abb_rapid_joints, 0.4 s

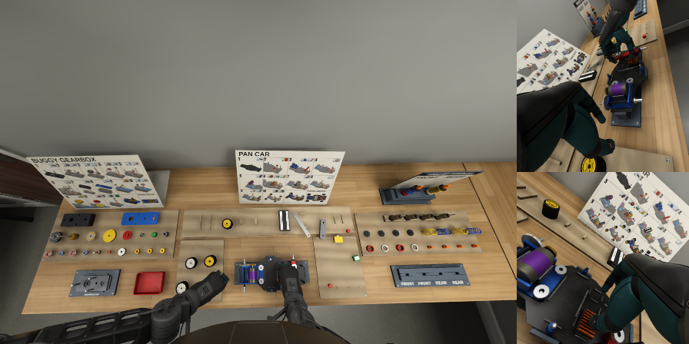R joints -43 33 -51 121 -56 -59 78, 103 -98 67, -1 -1 -100, 100 1 -1, 27, tips 15 17 125, 15 76 125, 7 44 74, -10 40 66. L joints -18 69 -73 135 -33 -36 51, 81 144 111, 0 1 -100, -58 81 1, 17, tips 15 -24 124, 15 -70 125, 6 -43 74, -10 -40 66. Torso joints 656. Base. Head 0 69. Camera 216 0 886, 36 0 -93, 0 -100 0
T_ROB_R: MoveAbsJ [-43.5,32.8,-51.1,121.4,-55.7,-59.0,77.9], vmax, fine, tool0;
T_ROB_R: g_MoveTo 27.3;
T_ROB_R: Set_thumb [14.9,17.5,124.5];
T_ROB_R: Set_index [14.7,76.1,125.5];
T_ROB_R: Set_middle [6.7,43.6,73.6];
T_ROB_R: Set_ring [-9.9,40.4,65.8];
T_ROB_L: MoveAbsJ [-17.8,69.3,-72.7,135.2,-32.5,-36.2,50.5], vmax, fine, tool0;
T_ROB_L: g_MoveTo 17.5;
T_ROB_L: Set_thumb [14.9,-24.0,124.2];
T_ROB_L: Set_index [15.2,-69.7,125.4];
T_ROB_L: Set_middle [6.2,-43.3,73.9];
T_ROB_L: Set_ring [-9.8,-40.3,65.8];
Set_torso [656.2];
Set_base [0.0,0.0,0.0];
Set_head [-0.1,68.8];

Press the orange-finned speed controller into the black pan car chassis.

T_ROB_R: MoveAbsJ [-42.8,32.1,-51.0,119.2,-55.9,-57.9,78.8], vmax, fine, tool0;
T_ROB_R: g_MoveTo 27.7;
T_ROB_R: Set_thumb [15.2,17.1,124.6];
T_ROB_R: Set_index [14.8,76.6,125.4];
T_ROB_R: Set_middle [6.7,43.6,73.7];
T_ROB_R: Set_ring [-9.9,40.4,65.9];
T_ROB_L: MoveAbsJ [-17.8,69.3,-72.7,135.2,-32.5,-36.2,50.6], vmax, fine, tool0;
T_ROB_L: Set_thumb [15.2,-24.2,124.4];
T_ROB_L: Set_index [15.1,-69.1,125.3];
T_ROB_L: Set_middle [6.1,-43.5,74.1];
T_ROB_L: Set_ring [-9.9,-41.0,65.0];
Set_head [-0.3,68.8];
